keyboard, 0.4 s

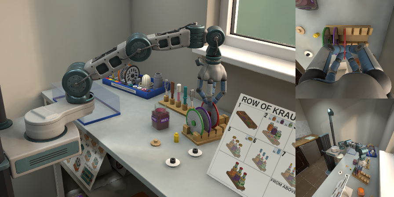R 247 544 1259, 0 100 0, 95 0 -30, 6, tips 0 -12 158, 13 0 158, 0 13 157, -13 0 157. Base. Camera 701, 0 39 92, 100 1 0

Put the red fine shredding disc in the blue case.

> a34 r21 w42 k2 q8 l2 x6
